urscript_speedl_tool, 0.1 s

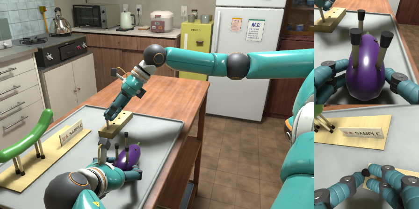R -149 370 703, -61 76 -24, 1 31 95, 3, tips 0 -12 145, 12 10 147, -12 7 146. L -84 412 501, 25 45 86, 96 -1 -27, 45, tips 0 31 145, 12 -31 146, -12 -31 146. Base. Camera 450, 0 43 90, 100 -1 0

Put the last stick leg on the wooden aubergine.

speedl(in_tool([0.033, -0.078, -0.100, -0.03, 0.02, 0.03]), a=5) # right
rq_move(255) # right
set_thumb([0.000, 0.018, -0.011]) # right
set_index([0.000, -0.017, -0.007]) # right
set_middle([0.000, -0.016, -0.006]) # right
speedl(in_tool([0.000, 0.000, 0.000, 0.00, 0.00, 0.00]), a=5) # left
rq_move(195) # left
set_thumb([0.000, 0.000, 0.000]) # left
set_index([0.000, 0.000, 0.000]) # left
set_middle([0.000, 0.000, 0.000]) # left
set_base([0.000, 0.000, 0.00])
